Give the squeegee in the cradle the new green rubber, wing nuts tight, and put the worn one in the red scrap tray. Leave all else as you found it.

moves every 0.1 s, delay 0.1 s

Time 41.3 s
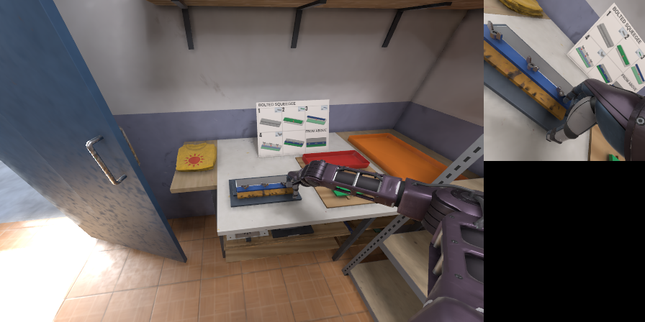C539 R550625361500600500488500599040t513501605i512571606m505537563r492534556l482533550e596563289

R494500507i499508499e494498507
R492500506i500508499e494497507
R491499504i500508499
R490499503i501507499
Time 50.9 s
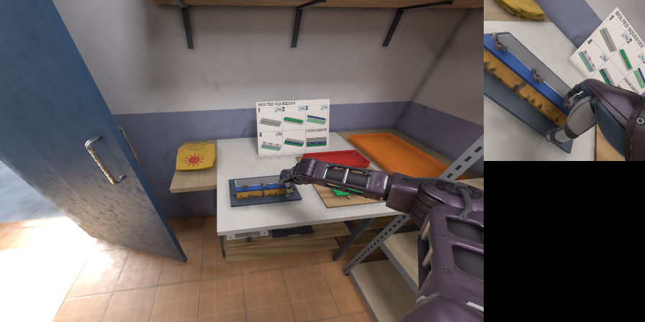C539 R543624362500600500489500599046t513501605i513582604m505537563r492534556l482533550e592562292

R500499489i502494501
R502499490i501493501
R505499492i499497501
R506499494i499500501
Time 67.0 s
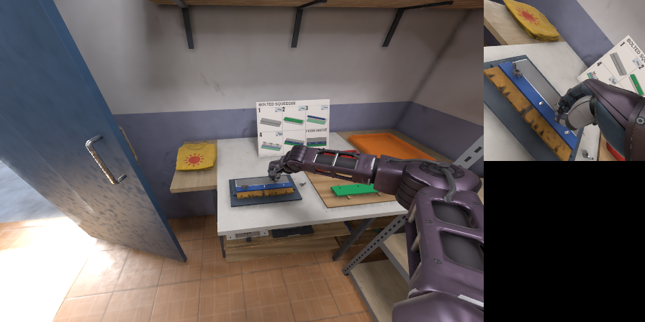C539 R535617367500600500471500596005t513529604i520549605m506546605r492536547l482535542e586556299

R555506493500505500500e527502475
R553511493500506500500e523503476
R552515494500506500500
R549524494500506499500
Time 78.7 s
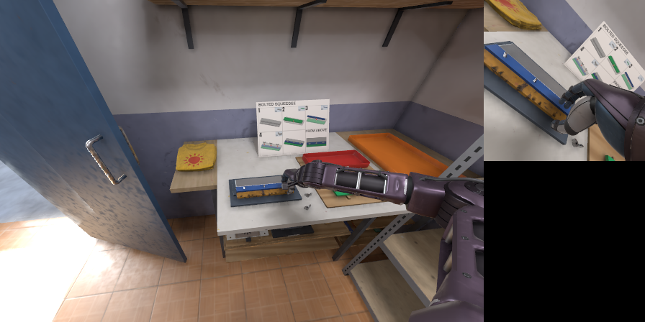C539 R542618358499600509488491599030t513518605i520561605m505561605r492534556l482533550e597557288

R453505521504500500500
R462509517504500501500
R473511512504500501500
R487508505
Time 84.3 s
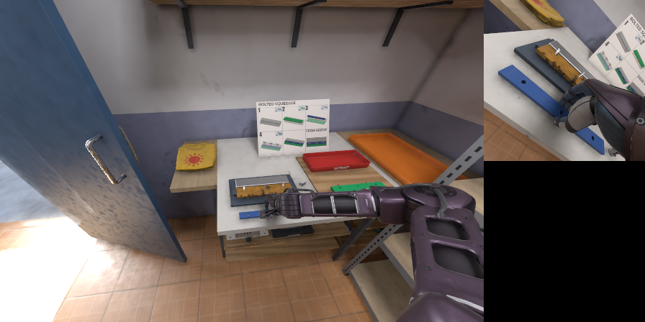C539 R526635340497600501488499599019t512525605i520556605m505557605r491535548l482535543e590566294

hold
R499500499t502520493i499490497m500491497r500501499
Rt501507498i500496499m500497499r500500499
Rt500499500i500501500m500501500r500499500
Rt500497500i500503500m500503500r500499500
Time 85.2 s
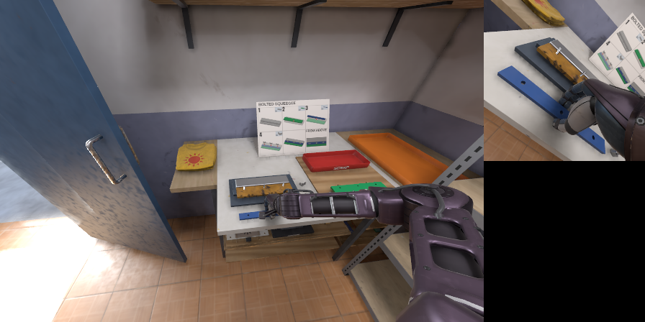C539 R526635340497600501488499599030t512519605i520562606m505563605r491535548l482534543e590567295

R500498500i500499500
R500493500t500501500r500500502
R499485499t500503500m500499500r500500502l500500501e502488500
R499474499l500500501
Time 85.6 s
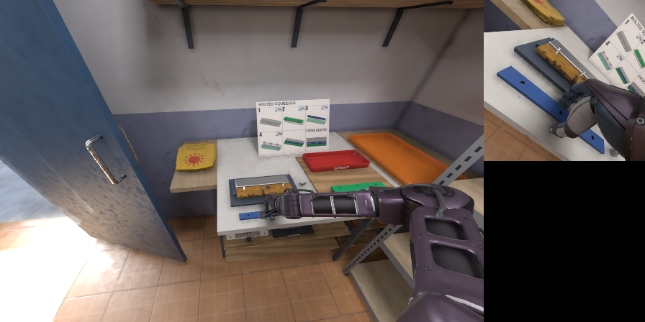C539 R526635340497600501488499599039t513512605i520563606m505564605r491534552l482533547e590566294

R499467499r500500502l500500501
R499466499l501500501
R499470499l501500501
R499481500
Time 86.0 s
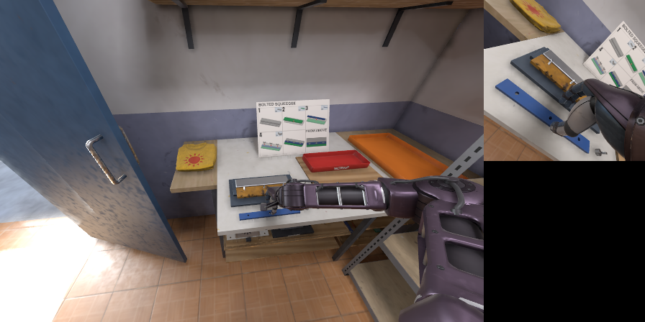C539 R526624340497600501488499599036t513515605i520563606m505563605r492534555l482533548e592560294

Rl500500501
R499499499
hold
hold
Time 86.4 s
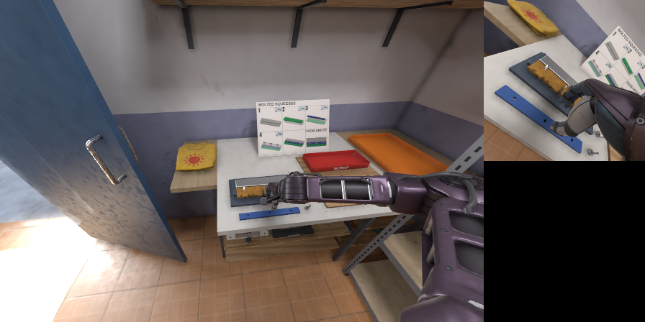C539 R526619340497600501488499599036t513515605i520563606m505563605r492534555l482533550e592558293

Ri500501500
Rt500494501i499508501m499492496
Rt500485501i496517501m499481483
Rt500478499i494522498m500475467
Rt500480498i495517497m501483463
Ri496510497m501492478
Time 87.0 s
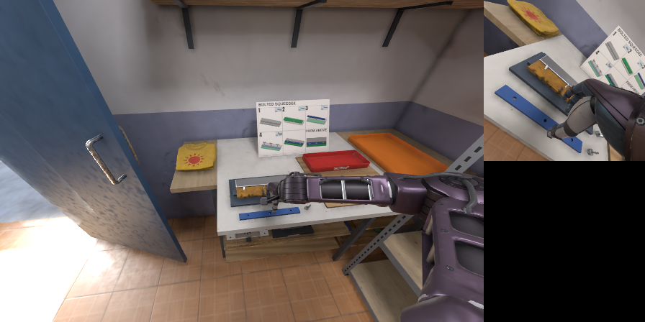C539 R526619340497600501488499599047t513502606i517579607m504544588r492534555l482533550e592558293

Ri498504499m500499490
Rm500500496
hold
R500500503501500500500t500508500i500491500
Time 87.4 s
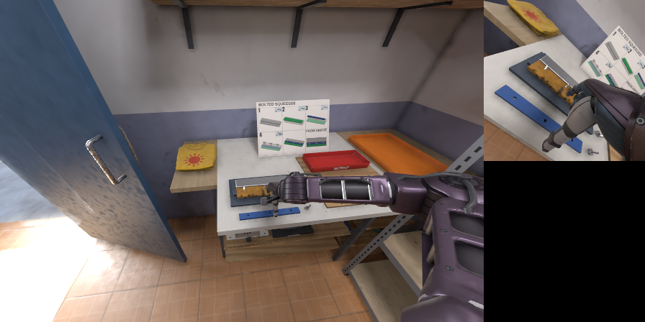C539 R526619340497600501488499599061t513490603i513589604m505536564r492534555l482533550e592558293

R503502510504500500500t500513497i500488497
R507504518507500500500t500515490i500488492
R510506526509500500500t500513487i500488487
R511507531509500500500t500511490i500490490
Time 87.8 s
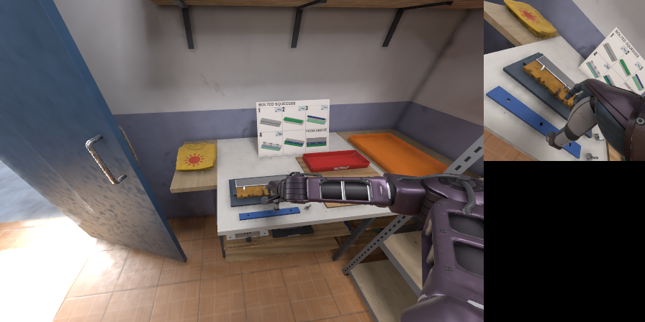C539 R528620344497600505488495599041t513502601i513576601m505537562r492534555l482533550e592559293

R511508533509500500500t501511495i501490495e497507502
R510507531509500500500t500506499i500499500e496506503
R509506525510501500500t500506499i501495499m500500499r500500499e498508501
R506504516509501500500t500502500i500495500m500500501r500500501e499508500
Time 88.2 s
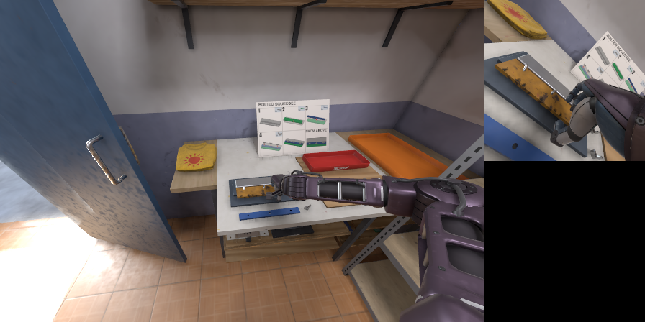C539 R532623357497599516488483598023t514515591i513565592m505537562r492534555l482533550e592562294

Rm500500501
R500500501i500498500r500500501
Rt500500499i500497499m500500499
Rt500506498i501492497m500500497r500500498l501500499
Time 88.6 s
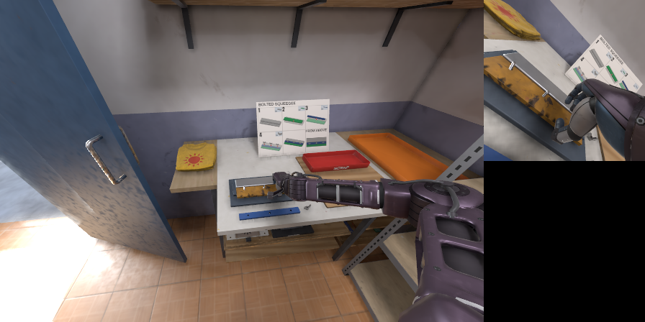C539 R534624361497597524489476596018t514517591i514560592m505537563r492534556l482533550e591563294

Rt500501500i502497502m500495499r500496499l501500500
Ri502496502m500495499
Ri502493496m500495499
Ri502492496m500497499r500498501
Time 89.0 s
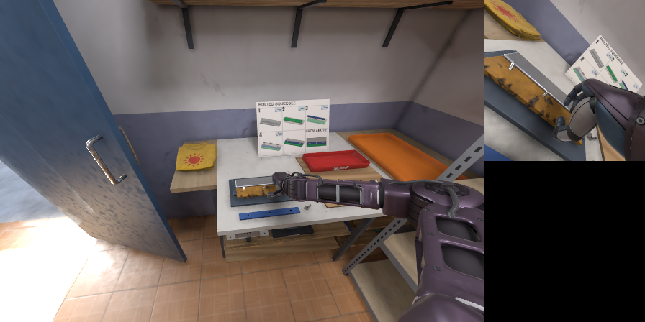C539 R534624361497597524489476596012t514520590i516556592m505533561r492531555l482533549e591563294

Ri501493496r501498502
Ri501493495
Ri501494495r500498502
Ri500494495r500499501
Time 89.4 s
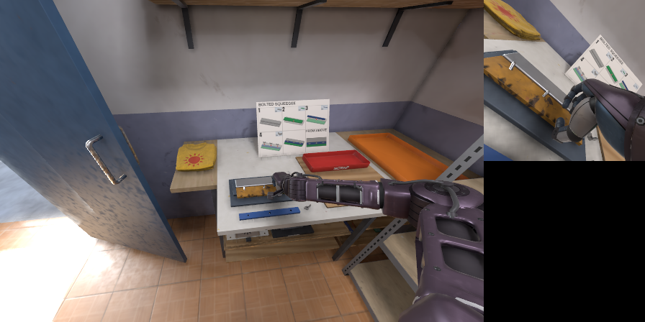C539 R534624361497597524489476596007t514519591i517546587m505530560r492528557l483533550e591563294

Ri500494495
Ri499495494
Ri500495494
Ri499496494
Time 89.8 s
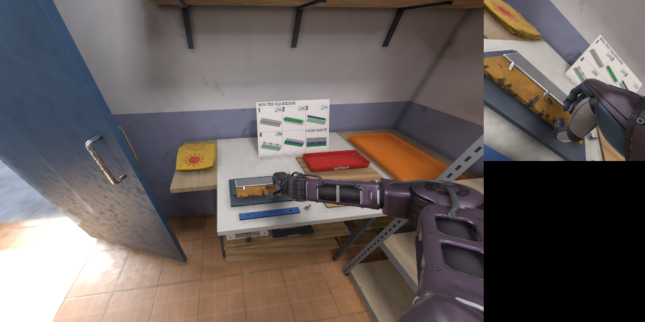C539 R534624361497597524489476596003t514519591i518538580m505530560r492527558l483533550e591563294

Ri499496494
Ri499496494
R499502500i500497494
R499508500i500497494
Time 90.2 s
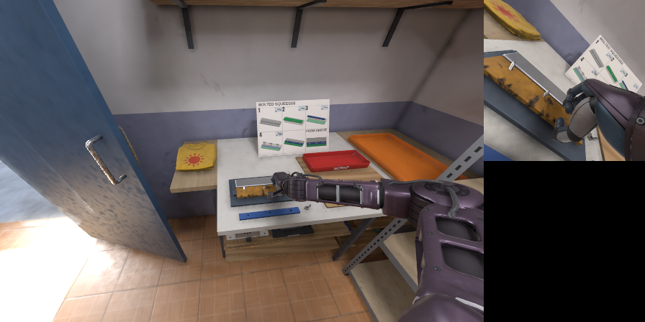C539 R534624361497597524489476596000t514518591i517533572m505530560r492527558l483533550e591563294

R499514501i500497494
R498518501i500498494
R498519501i500499495
R499518502501499501500i500500496
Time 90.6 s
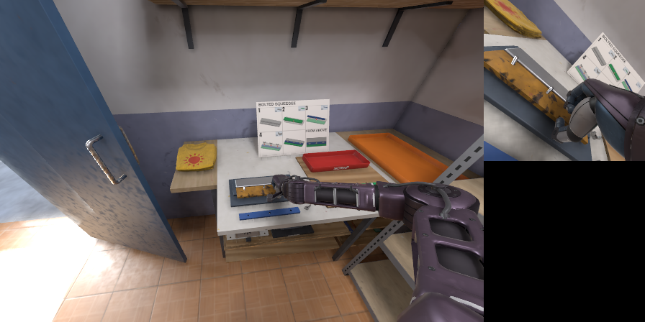C539 R534629362497597524489476596000t514518591i517529564m505530560r492527558l483533550e590566294

R499514505502500501500
R498508509
R498502510503500500500
R499499507509500500500
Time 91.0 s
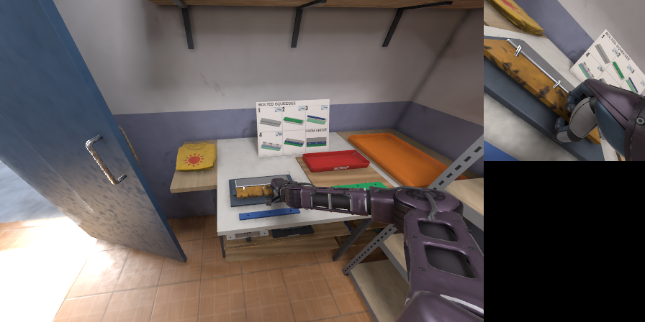C539 R533634364496597526489474596000t513518590i517530561m505530560r492527558l483533550e588570295

R499498503515500501500
R500497502518500502500e506515490
R500496501519500503500
R499497501519500503500
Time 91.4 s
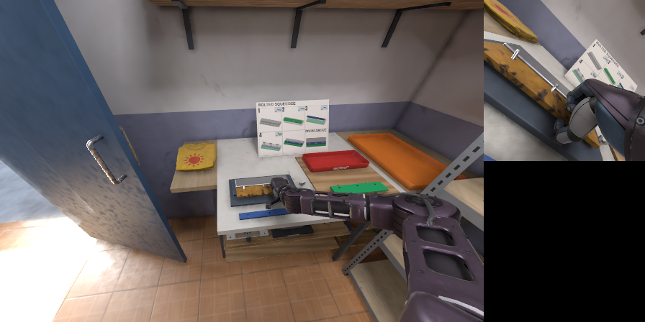C538 R533633366495592540489460591001t514516592i517530561m505530560r492527558l483533550e589574294

R499497501518500502500
R500497501515500502500
R498499503510500501500
R494502504500501500500
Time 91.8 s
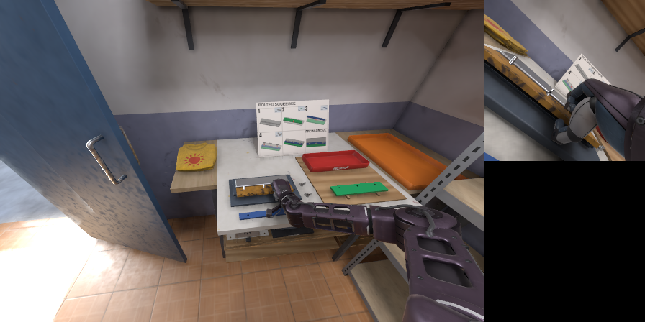C538 R533630366493581559490441580000t513517591i517530561m505530560r492527558l483533550e591579290

R490505505491501499500
R487506505485500498500
R486505504487499498500e489488515
R488502503496500499500e492496509
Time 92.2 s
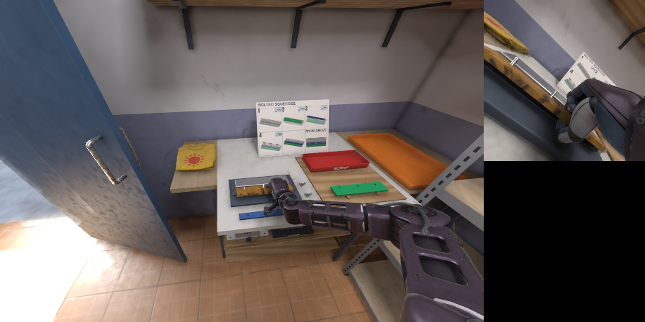C539 R531631367494585552490448585000t511518591i517530561m505530560r492527558l483533550e589578292

R491499501502500500500
R496500501499500500500
R498500501494500500500
hold
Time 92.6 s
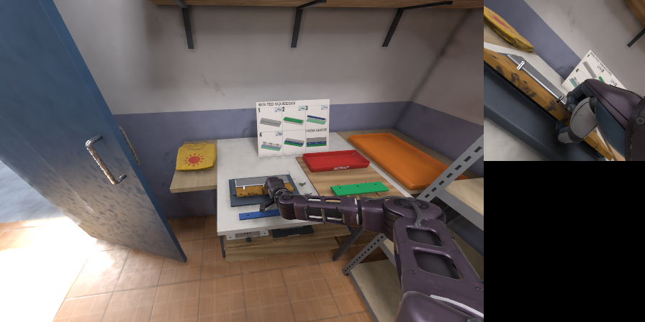C539 R528632367494588548489452587000t511518591i517530561m505530560r492527558l483533550e586577295

hold
R499499500
hold
Ri500499503m500500504r500500504
Rm500501506r500501506
Ri500499503m500501506r500501506
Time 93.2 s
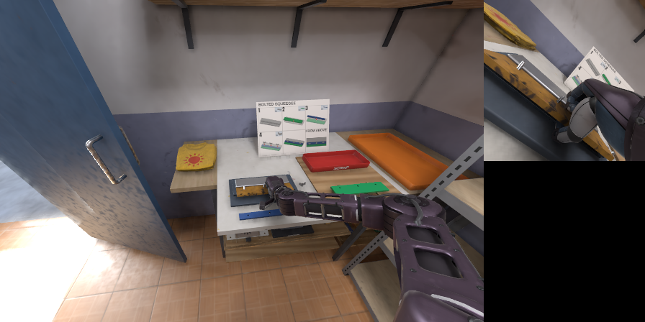C539 R528632368494590544489456589000t513518591i517529561m505530561r492527559l483533550e586576295

Ri500499503m500500505r500501505
Ri500499503r500500504
Ri500499503m500499503r500499503
Ri500499503m500499503r500499503
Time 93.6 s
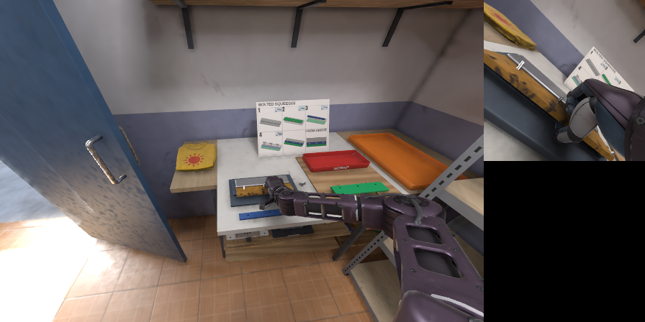C539 R528632368494590544489456589000t513518591i517528566m505530569r492528567l483533550e586576295

Ri500499503m500499503r500499503
Ri500499503m500499503r500500503
Ri500500503m500499503r500500503
Ri500500503m500500503r500500503
Ri500500503m500500504r500499503
Ri500500503r500499503
Ri500500503m499501504
R499500499501500500500i500500503m499501504r500500502
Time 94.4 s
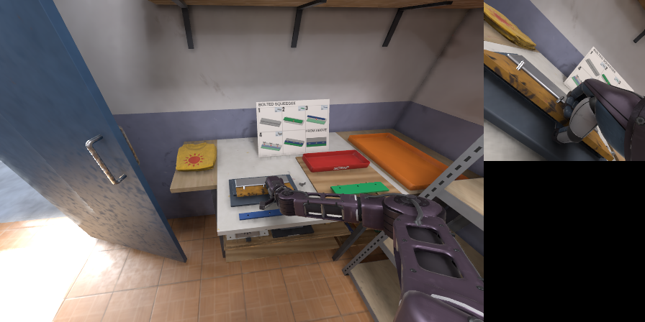C539 R528632368494590544489456589000t513517591i517526573m505528575r492526574l483533550e586576295

R499498498506500501500m499501504r500501503
R499496497510500501500i500499503m500501504r500501504
R500494497514500502500
R499492497513500502500i500500503m501499499r500500499
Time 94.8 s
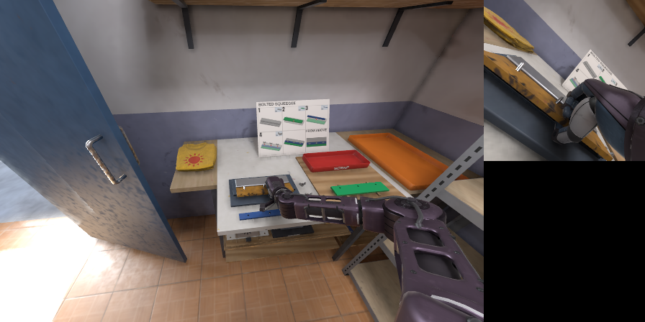C539 R528631367494586550489450586000t513516592i517526576m504529578r492526576l483533550e587577294

R499492497510500501500i499501503m501499496r500500498
R499490498i499502504m502498495r499500497
R499489499501500500500i499502505m501499496r499500497
R499487499498500500500m500500501r499500499e503489502
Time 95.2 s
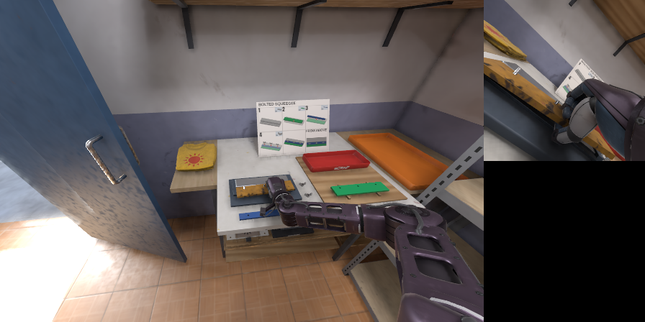C539 R528628367493579561490439578000t513516593i516526576m505528575r492526574l483533550e588580292

R499484499496500500500i501502504r500500501
R500479499496500499500
R500473499496500499500
R499473499497500500500
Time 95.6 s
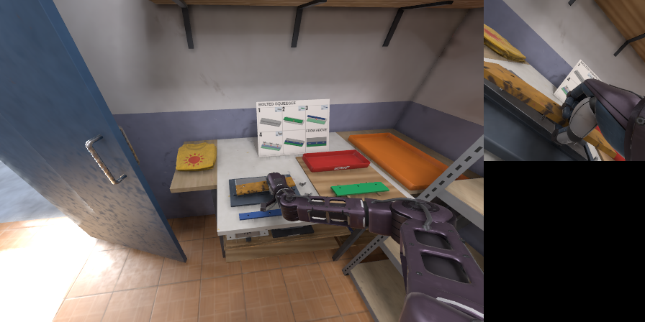C539 R528622367493581558490442581000t513516593i516526577m505528576r492526574l483533550e589576293

R499482500i500499501m499500501r501500502
Rr501500503
Rr501500503
Ri500499502r501500503
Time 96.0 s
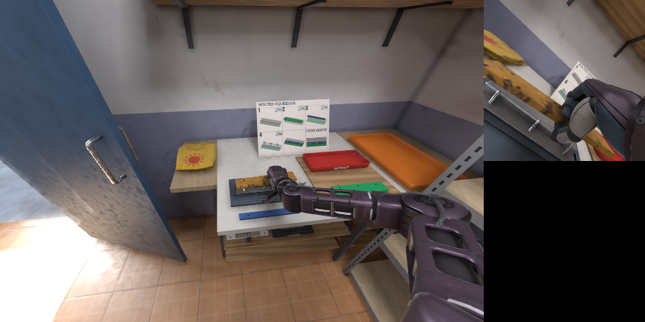C539 R528615367493583555490444582000t514516593i516526577m505528577r493526575l483533550e591572293

Rr500500502
Ri500501503 B500497500
B501489500
B503480500
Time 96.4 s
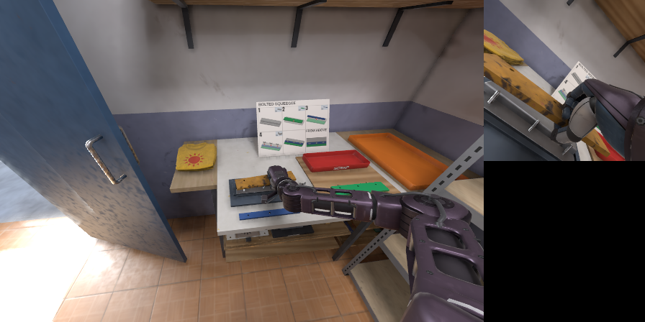C539 R528615367493583556490444582000t514515593i516525576m504528577r493526576l483533550e591572293

B504470500
B505462500
B506455500
B507448500
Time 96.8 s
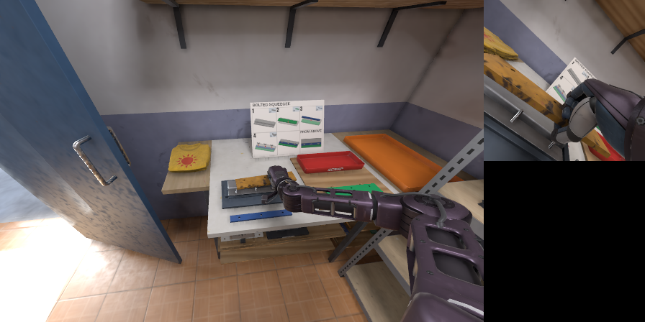C539 R528616367493583555490444582000t514515593i516525577m504528577r493526576l483533550e591572292

B507443500
B508439499
B508437499
B508436500
